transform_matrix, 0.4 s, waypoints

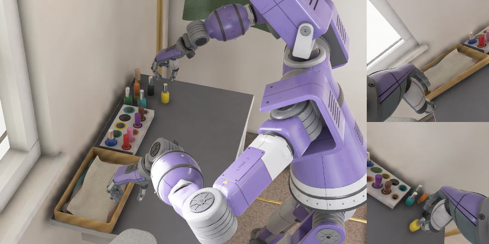R 508 -376 112, 1 0 -100, 100 0 1, 28, tips 15 25 124, 24 68 125, 7 69 126, -10 41 66. L 441 215 118, 1 -1 -100, -100 0 -1, 42, tips 15 -18 124, 21 -75 125, 4 -75 125, -12 -76 122. Base. Camera 66 1254 1281, 17 -76 -63, -97 -25 4
right matrix: 0.001 1.000 0.007 0.508 1.000 -0.001 0.001 -0.376 0.001 0.007 -1.000 0.112; gripper: 0.028; thumb: 0.015 0.025 0.124; index: 0.024 0.068 0.125; middle: 0.007 0.069 0.126; ring: -0.010 0.041 0.066
left matrix: 0.002 -1.000 0.006 0.441 -1.000 -0.002 -0.005 0.215 0.005 -0.006 -1.000 0.118; gripper: 0.042; thumb: 0.015 -0.018 0.124; index: 0.021 -0.075 0.125; middle: 0.004 -0.075 0.125; ring: -0.012 -0.076 0.122
base: 0.000 0.000 0.000

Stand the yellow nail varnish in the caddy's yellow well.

right matrix: 0.002 1.000 0.006 0.506 1.000 -0.002 -0.001 -0.383 -0.001 0.006 -1.000 0.069
left thumb: 0.015 -0.018 0.125; index: 0.021 -0.075 0.126; ring: -0.012 -0.075 0.122
